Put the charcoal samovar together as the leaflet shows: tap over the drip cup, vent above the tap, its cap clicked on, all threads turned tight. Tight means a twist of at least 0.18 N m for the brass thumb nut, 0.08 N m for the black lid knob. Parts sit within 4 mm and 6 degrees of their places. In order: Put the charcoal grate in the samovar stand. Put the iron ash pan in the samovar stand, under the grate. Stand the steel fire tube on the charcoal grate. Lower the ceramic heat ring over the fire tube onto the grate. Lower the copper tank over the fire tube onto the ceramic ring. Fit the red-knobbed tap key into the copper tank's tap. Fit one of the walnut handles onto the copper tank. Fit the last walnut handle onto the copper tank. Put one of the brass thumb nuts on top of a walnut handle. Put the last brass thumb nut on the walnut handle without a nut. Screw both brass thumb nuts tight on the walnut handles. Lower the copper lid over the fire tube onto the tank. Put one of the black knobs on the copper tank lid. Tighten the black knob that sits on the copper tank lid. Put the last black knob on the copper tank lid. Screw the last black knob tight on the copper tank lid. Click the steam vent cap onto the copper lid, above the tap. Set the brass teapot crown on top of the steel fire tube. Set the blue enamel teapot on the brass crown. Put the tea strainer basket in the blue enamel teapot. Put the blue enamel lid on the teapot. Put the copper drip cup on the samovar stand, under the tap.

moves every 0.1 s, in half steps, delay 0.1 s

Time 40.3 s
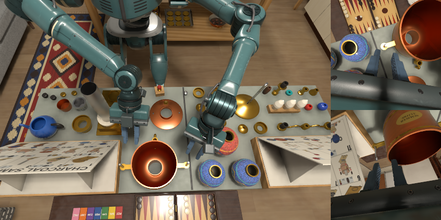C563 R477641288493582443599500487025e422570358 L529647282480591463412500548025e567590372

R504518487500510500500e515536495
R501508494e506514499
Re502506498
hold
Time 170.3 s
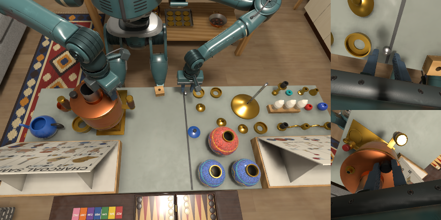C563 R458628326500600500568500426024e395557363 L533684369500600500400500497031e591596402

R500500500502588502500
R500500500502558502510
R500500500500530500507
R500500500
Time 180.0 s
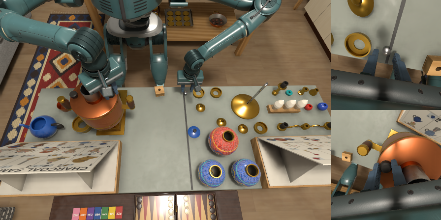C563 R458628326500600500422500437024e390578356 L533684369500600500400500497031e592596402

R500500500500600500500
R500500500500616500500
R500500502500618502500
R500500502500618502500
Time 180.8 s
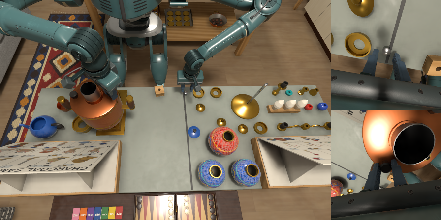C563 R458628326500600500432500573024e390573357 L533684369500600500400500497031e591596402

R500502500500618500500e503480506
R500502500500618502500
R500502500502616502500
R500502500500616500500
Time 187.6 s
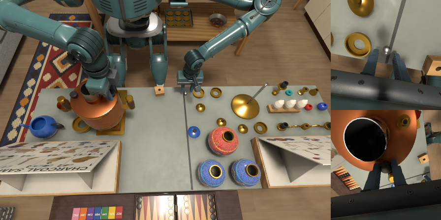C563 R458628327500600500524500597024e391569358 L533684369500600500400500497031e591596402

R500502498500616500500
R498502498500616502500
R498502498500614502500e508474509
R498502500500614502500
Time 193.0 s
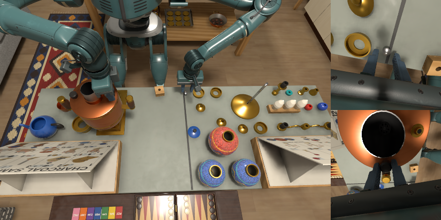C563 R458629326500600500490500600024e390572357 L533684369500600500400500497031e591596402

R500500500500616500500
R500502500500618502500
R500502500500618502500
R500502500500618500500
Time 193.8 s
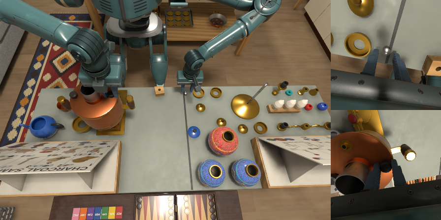C563 R458629326500600500599500488024e392563360 L533684369500600500400500497031e592597402

R500502500500614500500
R500502500500592500500
R500502500500566502500
R500500500500536502500
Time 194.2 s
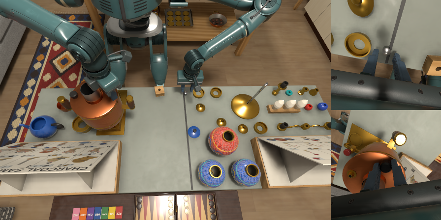C563 R458629327500600500564500423025e394559362 L533684369500600500400500497031e592596402

R500500498500512500500
hold
hold
R498500500500500500510 L498514500
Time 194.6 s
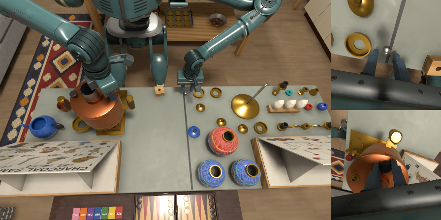C563 R458629326500600500556500417024e395558362 L533684369500600500400500497031e592597402

R498500500500500500508 L496528503
L496532503
R500498500 L500526500
R500480500 L500516498
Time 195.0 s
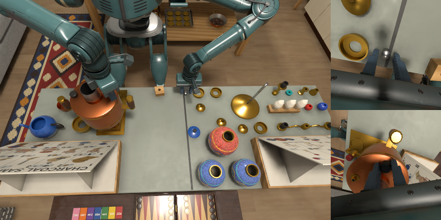C563 R458629326500600500556500417024e395558362 L532689369500600500400500497031e591598400

R498456500 L500510500500500500469
R494424499504500497500e491470518
R483406497505500493512
R451412491504496491500
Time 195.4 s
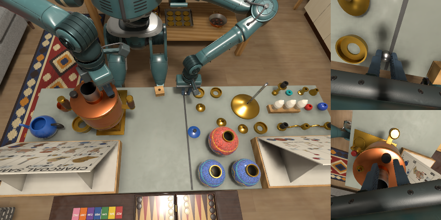C563 R457616326501600501556500417032e394555364 L532691369500600500400500497019e590599399

R419436483506494491525
R400478478510492490500
R394516475510490488521 L500494500
R396546477510490488500 L500478500
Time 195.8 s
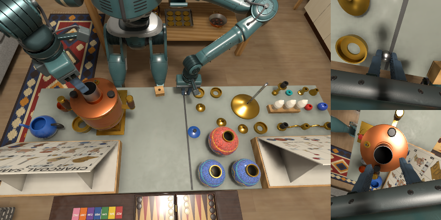C563 R439606323509599507560500420062e381554369 L532691369500600500400500497019e590599399

R402564478510490488518 L496458499
R415580479510490488500 L477432496e501470496
R425592482510490488514 L456412492
R438600485510490490500e473550499 L437410488
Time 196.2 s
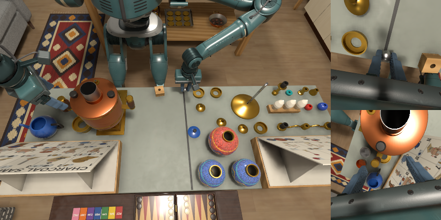C563 R418622318518597516566500425089e366566370 L529679368500600500400500496019e591596400

R449606489508490490500 L422416484
R462612493508492490500 L411422480
R473618497510494490500 L406426479
R488618502509496492500 L404430477
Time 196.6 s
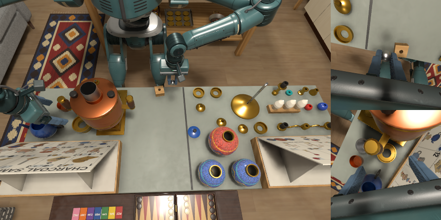C563 R408646317524594525571500430094e361578369 L511661364501600500400501497019e582588387

R501610506507498493500 L404432475e420456432
R505586507505498495500 L402430476
R508560509504500497500 L402430476
R509536506 L404432475
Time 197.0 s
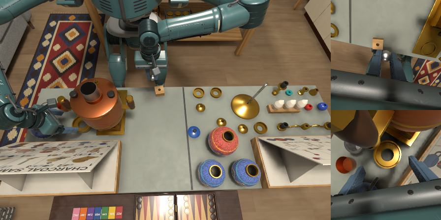C563 R408668318528591531573501432094e364591365 L490645359501600500400501497019e565579372

R504518501 L403434473
R502508500 L401440472
L398446468
L400454464
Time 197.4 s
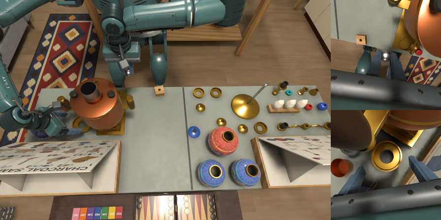C563 R409672318529591531573501431094e364594365 L468631353501600501400501497019e544572363

R500498500500500498500 L405462463
L425476469
R500500500500500500500 L449486479
L471492485
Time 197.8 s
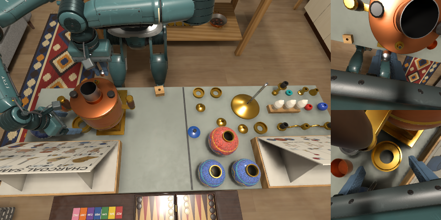C563 R409672318529591531573500431094e364594365 L449624346501600501400501497019e524569360

L486496490
L495500497
hold
L500500500
hold
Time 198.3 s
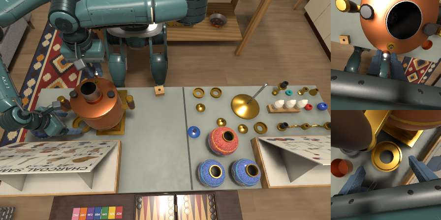C563 R409672318529591531573500431094e364594365 L446623344500600500400500497019e519569360

L498502498
L490510490
L484520483
L487526486
L495526495498500500500
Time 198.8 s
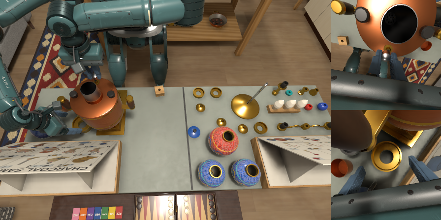C563 R409672318529591531573500431094e364594365 L445625342500600500400500497019e517570360

L500522500
L500518500
L500516500
L500518500
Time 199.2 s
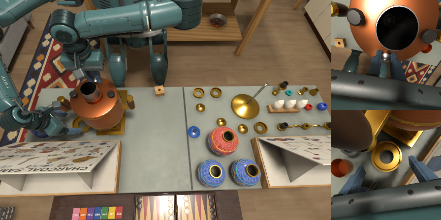C563 R409671318529591531573500431094e364594365 L444629341500600499400500497019e516572359

L500518500
hold
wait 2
L500508500
L500500500
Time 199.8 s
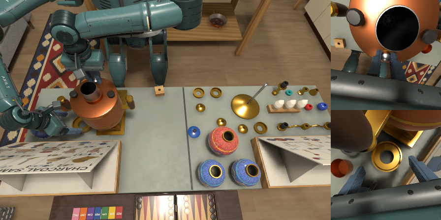C563 R409672319529591531573500431094e364594365 L444630341500600499400500497019e516572359

L500496500
L500492500
hold
hold
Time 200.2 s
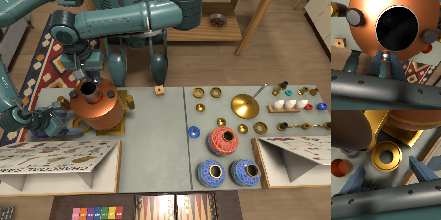C563 R409672318529591531573500431094e364594365 L444629341500600500400500497019e516572359

hold
R505514505 L500500498500498500500
R510530508 L500504498500496500500
R513544514 L500504498
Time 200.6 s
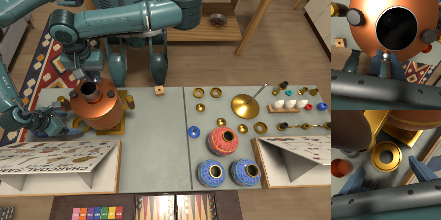C563 R409673319529591531573500431094e364595365 L444629341500600500400500496019e516572359

R516550517 L502502498500498500512
R513540514
R508526509 L500500500
R505514505
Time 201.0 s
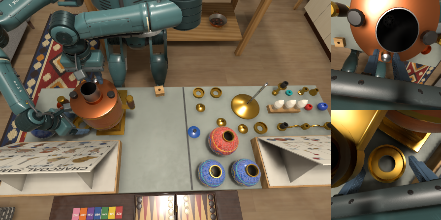C563 R412682322529591531573500431094e365599364 L444630341500600500400500495031e516572359

R503508504500500500460 L500496502
R500504502500500500460 L500480500
R500502500500500500460 L502464500
R500500500500500500460 L516462501
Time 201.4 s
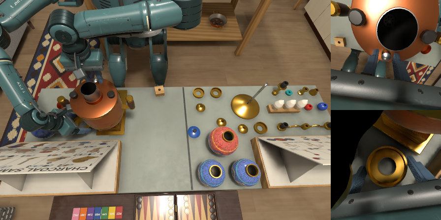C563 R413684323529591531573500431084e366600364 L444628341500600500400500495031e516571360

R500500500500500500490 L537468501
R500500500500500500490 L571480501498500500500
R500496498500500500490 L601494497496502499500e600488512
R495480493 L618512490494502499500e611498518
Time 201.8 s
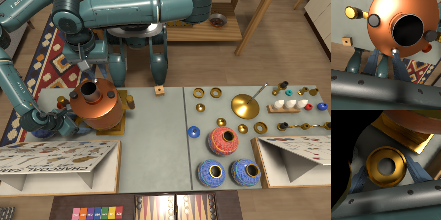C563 R413684323529591531573500431081e366600364 L452621341500600499400500495031e525568361

R487460486 L617530486494500499500e610514522
R480440479e494466501 L613548483494500499500e600526524
R476422472 L608560478492502500497
R473406464 L603568474492502500497
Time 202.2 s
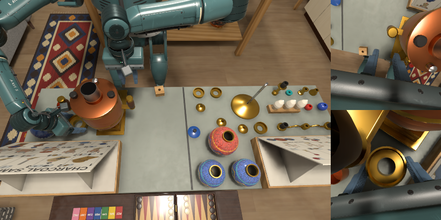C563 R410676320529591531573500431081e365596365 L478627338500600494400500495031e549570365

R472396459 L599572473491500498500
R475390454 L596576470489500498500
R484388456 L592578468490500500500
R499384464 L590580469490502500500
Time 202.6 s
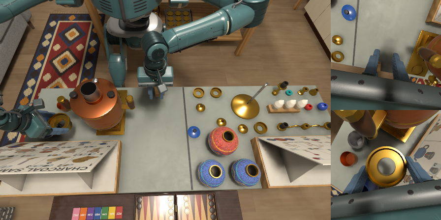C563 R404654311529591531573500431081e366588364 L500643332501599486400500496028e566580373

R514384475 L590580469489502498500e546532536
R531386492 L589580467492500500500
R547390511 L589580467492500500500
R561400531 L586578470492500500500
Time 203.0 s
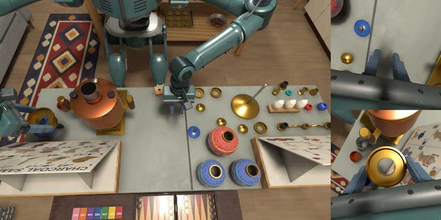C563 R406629306529590531572500431081e373578362 L520661325500598480400500497028e577588380

R570412548e499444518 L578572471492500500500
R574430559 L559554479
R580446568 L540534486
R584466570 L523518492498500500500
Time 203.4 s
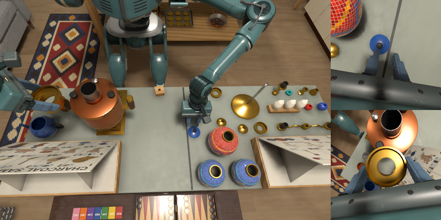C563 R422609315529591530573500431081e374566365 L537676319501597475400500497028e582595386

R585484563 L511510496
R570498546502500500500
R548504530
R527506515
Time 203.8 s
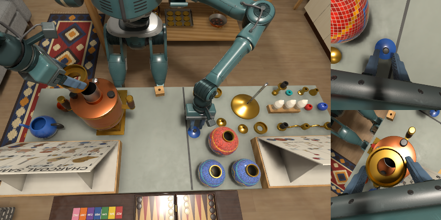C563 R439604328529591531573500431081e374562367 L540679318500597474400500497028e582597386

R516504507
L500500500
hold
hold
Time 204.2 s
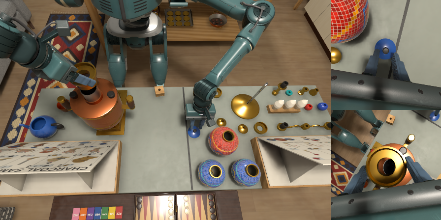C563 R444605330529591531573500431081e376561367 L540679318501597474400500497028e582597386

R499508486
R499516476502500498500
R501522482
R501524494
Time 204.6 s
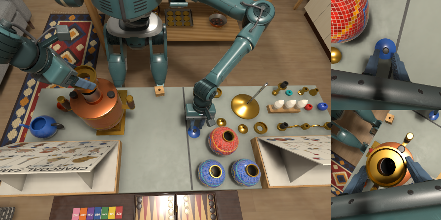C563 R443607328530590532573500431081e377563365 L540679318501597474400500497028e582597386

R500524500
R498520500
R500514500
R500508500
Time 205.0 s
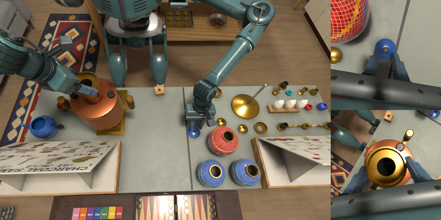C563 R443612327530590532573500431081e377565364 L540679318501597474400500497028e582597386

R500504500
hold
hold
R500502500500500500512
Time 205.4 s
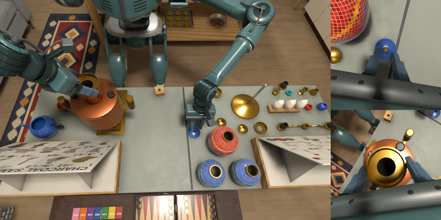C563 R444613327530590531573500431081e376566364 L540679318501597474400500497028e582597386

hold
hold
hold
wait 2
R495490497
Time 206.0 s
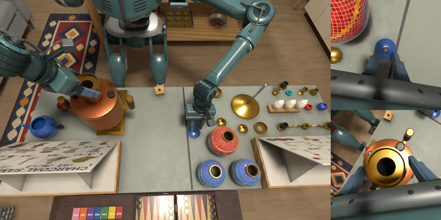C563 R444614327530590531573500431093e376566364 L540679318501597474400500497028e582597386

R490472490
R478462482498498502500
R461468475496498503500
R435490470495496505503
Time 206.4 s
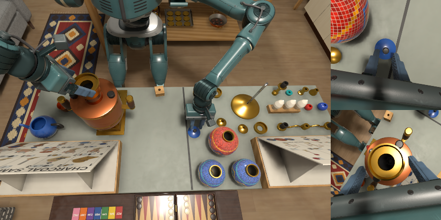C563 R441609324529590531573500432093e377564365 L540679318501597474400500497028e582597386

R407520463491492508500
R396548465488490510504e462514513
R397570475486490511500e454518517
R404584486486488511505
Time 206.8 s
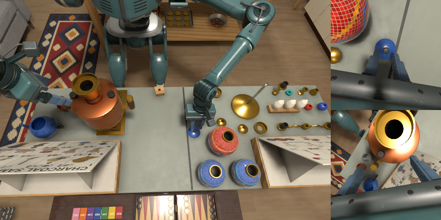C563 R422612317523594527576500435100e371566367 L540679318501597474400500497028e582596386

R411592492484488513500
R416596498484488513504
R419596503484488511500
R420598505483490509500
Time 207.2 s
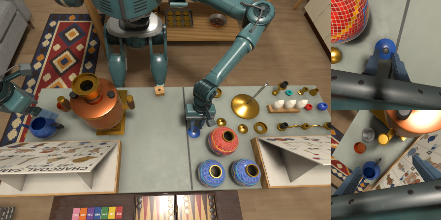C563 R402632315512598518582500443109e360573371 L540679318501597474400500497028e582597386

R420598505483490509500
R419594503485490509500e463528529
R423590502487492508500
R438576504489494506500
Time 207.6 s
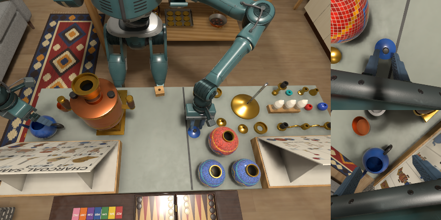C563 R384654317504600507586500450109e350580378 L540679318501597474400500497028e582596386

R456556502493496503500
R474532501494498503500
R486518501
R494508499
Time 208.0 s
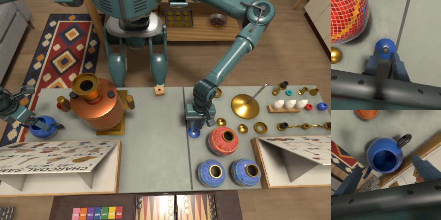C563 R373667317500600501588500453109e346585381 L540679318501597474400500497028e582596386

hold
hold
hold
hold
R502518500
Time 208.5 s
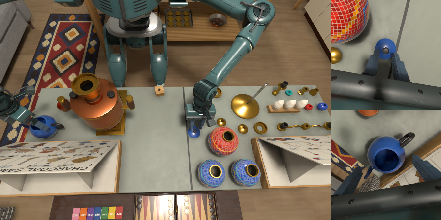C563 R373668317500600500588500453109e346586382 L540679318501597474400500497028e582596386

R502538500500502500500
R500556500
R500564500
R500554500
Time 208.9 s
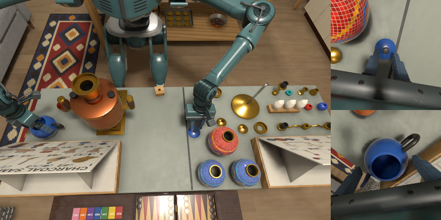C563 R373677317500600500588500452109e347589380 L540679318501597474400500497028e582596386

R500538500
R500522500
R500512500500500500460
R500504500500500500460
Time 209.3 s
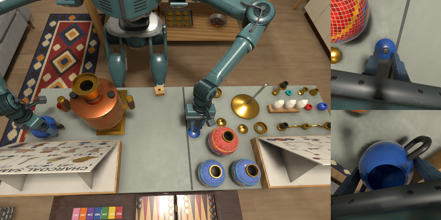C563 R373685317500600500588500452109e349593378 L540679318501597474400500497028e582596386

R500500500500500500460
R500500500500500500490
R500500500500500500490
R500500500500500500490
hold
R500498500
R500494500
R500478500
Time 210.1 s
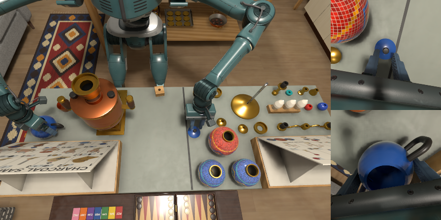C563 R373685317500600501588500452100e349593378 L540679318501597474400500497028e582596386

R502456500
R506424499e490462514
R510398498e491452516 L500500500
R518384499
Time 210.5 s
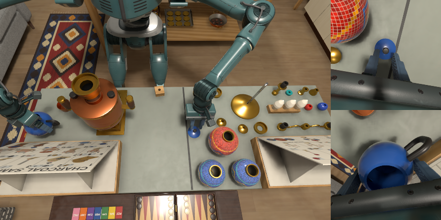C563 R374672317500600500588500452100e348589380 L540679318501597474400500497028e582596386

R526382499
R536384499
R543386502
R549388503e518452497
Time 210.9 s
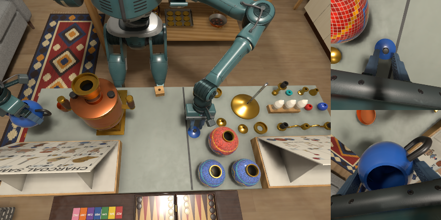C563 R380647317500600500588500452100e347579382 L540679318501597474400500497028e582596386

R554390504500498500500
R558394507
R565398510
R572404513
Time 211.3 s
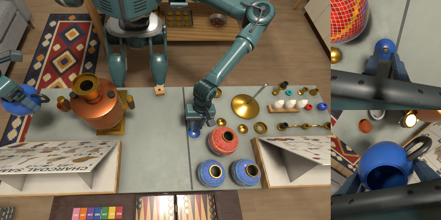C563 R392623318500600500588500452100e351569381 L540679318501597474400500497028e582597386

R578410514
R585420517e550450484
R593428519
R603446519
